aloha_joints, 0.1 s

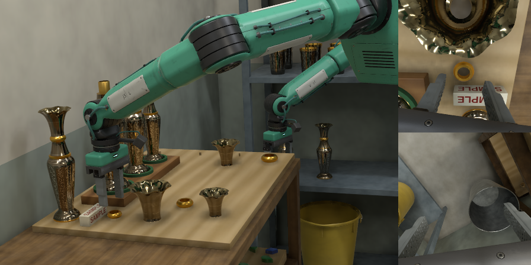R joints 64 26 -105 82 -112 62 -116, 561 -126 746, 0 0 -100, 0 100 0, 110. L joints 58 82 -84 78 91 -64 8, 466 694 889, 0 0 -100, -23 97 0, 54. Torso joints 740. Base. Camera -692 1599 1394, 67 -71 -24, -74 -67 -6
[1.014, 1.438, -1.471, 1.362, 1.593, -1.109, 0.148, 0.49, 1.118, 0.461, -1.825, 1.426, -1.953, 1.080, -2.031, 1.00, 0.740, 0.000, 0.000, 0.000]

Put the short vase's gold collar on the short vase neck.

[0.949, 1.423, -1.421, 1.345, 1.587, -1.093, 0.154, 0.49, 1.116, 0.460, -1.826, 1.423, -1.954, 1.078, -2.032, 1.00, 0.742, 0.000, 0.000, 0.000]
